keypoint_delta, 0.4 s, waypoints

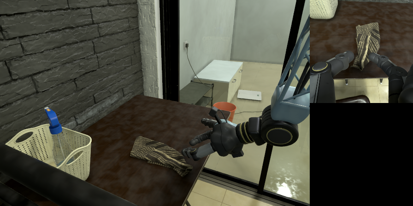R 100 456 605, -71 54 45, 54 0 84, 34, tips 0 -30 176, 30 125 157, 0 28 178, -30 125 157. Camera 1299, -2 43 90, 100 5 0

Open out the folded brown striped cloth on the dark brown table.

R331490610569579461582580463t500499499i500500501m500500500r500500500
